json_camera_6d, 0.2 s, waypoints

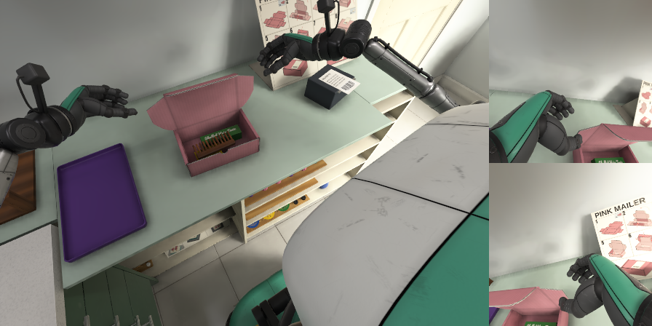R 56 -265 614, -79 47 40, -20 -81 55, 42, tips 15 18 124, 21 76 125, 4 75 126, -13 76 121, -27 78 110. L -277 -137 532, 68 -9 73, 58 67 -46, 43, tips 15 -18 124, 21 -75 125, 4 -76 125, -12 -77 122, -28 -79 109. Base. Camera 1464, -3 -56 -83
{"right": {"position": [0.056, -0.265, 0.614], "rotation": [-0.582, -0.356, -0.731, -0.200, -0.809, 0.553], "gripper": 0.042, "thumb": [0.015, 0.018, 0.124], "index": [0.021, 0.076, 0.125], "middle": [0.004, 0.075, 0.126], "ring": [-0.013, 0.076, 0.121], "little": [-0.027, 0.078, 0.110]}, "left": {"position": [-0.277, -0.137, 0.532], "rotation": [0.446, -0.736, -0.509, 0.584, 0.670, -0.458], "gripper": 0.043, "thumb": [0.015, -0.018, 0.124], "index": [0.021, -0.075, 0.125], "middle": [0.004, -0.076, 0.125], "ring": [-0.012, -0.077, 0.122], "little": [-0.028, -0.079, 0.109]}, "base": [0.000, 0.000, 0.000]}

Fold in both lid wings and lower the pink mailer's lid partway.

{"right": {"position": [0.048, -0.260, 0.619], "rotation": [-0.581, -0.356, -0.732, -0.201, -0.809, 0.553], "gripper": 0.042, "thumb": [0.015, 0.018, 0.124], "index": [0.021, 0.076, 0.125], "middle": [0.004, 0.075, 0.126], "ring": [-0.013, 0.076, 0.121], "little": [-0.027, 0.078, 0.110]}, "left": {"position": [-0.269, -0.138, 0.540], "rotation": [0.448, -0.737, -0.506, 0.584, 0.670, -0.459], "gripper": 0.043, "thumb": [0.015, -0.018, 0.124], "index": [0.021, -0.075, 0.125], "middle": [0.004, -0.075, 0.125], "ring": [-0.012, -0.076, 0.122], "little": [-0.028, -0.078, 0.109]}, "base": [0.000, 0.000, 0.000]}
